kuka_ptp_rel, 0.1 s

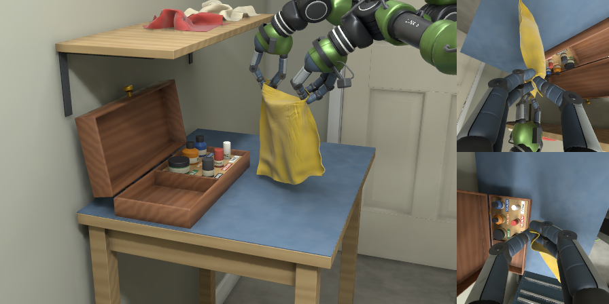R joints -33 -12 119 -29 -64 -158, 442 -85 247, 20 -17 -96, -97 -17 -17, 0, tips 0 -3 145, 12 3 146, -12 6 147. L joints -55 -36 133 -48 -74 -65, 315 46 260, 41 -42 -81, 74 67 3, 0, tips 0 7 143, 12 -4 146, -12 -3 144. Torso joints 839. Base. Camera 92 1270 559, 30 -90 -33, -95 -31 0

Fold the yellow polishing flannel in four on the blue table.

R: PTP_REL {A1 -0.41, A2 0.18, A3 0.06, A4 -0.57, A5 -0.31, A6 -0.85}
R: GRIP(0.2)
L: PTP_REL {A1 -0.24, A2 -0.17, A3 -0.01, A4 -0.08, A5 -0.19, A6 0.14}
